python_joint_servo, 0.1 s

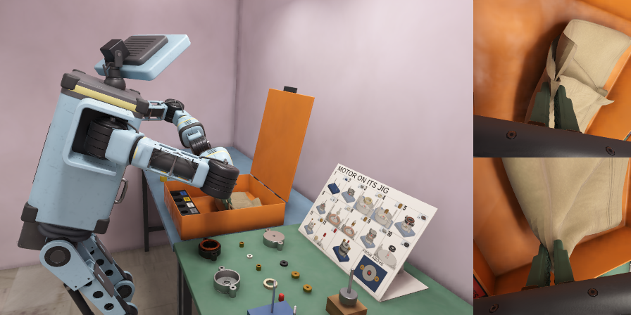R joints 90 25 -91 107 51 -87 172, 478 -76 91, 34 -5 -94, 94 4 34, 7. L joints 107 30 -111 112 58 -67 3, 476 103 93, 34 -4 -94, 94 3 34, 8. Torso joints 460. Base. Camera 54 -1219 642, 35 89 -28, 93 -35 5
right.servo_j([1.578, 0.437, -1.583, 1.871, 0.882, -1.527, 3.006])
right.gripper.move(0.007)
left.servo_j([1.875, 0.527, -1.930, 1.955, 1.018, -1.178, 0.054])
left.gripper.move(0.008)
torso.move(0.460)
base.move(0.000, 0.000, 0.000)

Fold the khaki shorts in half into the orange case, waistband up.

right.servo_j([1.494, 0.438, -1.543, 1.895, 0.835, -1.571, 3.005])
right.gripper.move(0.006)
left.servo_j([1.846, 0.527, -1.949, 1.984, 0.993, -1.180, 0.082])
left.gripper.move(0.005)
